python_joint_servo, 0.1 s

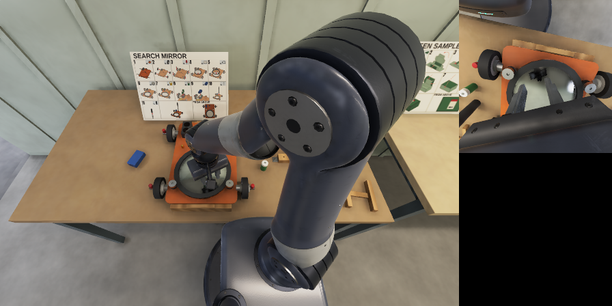R joints -43 21 114 0 44 15, 292 217 125, 0 0 -100, -46 89 0, 39. Torso joints 463. Base. Head 0 57. Camera 10 153 716, 54 0 -84, 0 -100 0
arm.servo_j([-0.749, 0.370, 1.996, 0.006, 0.776, 0.262])
arm.gripper.move(0.039)
torso.move(0.463)
base.move(0.000, 0.000, 0.000)
head.move(-0.001, 0.996)

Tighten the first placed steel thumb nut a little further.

arm.servo_j([-0.679, 0.334, 2.060, -0.006, 0.753, -0.096])
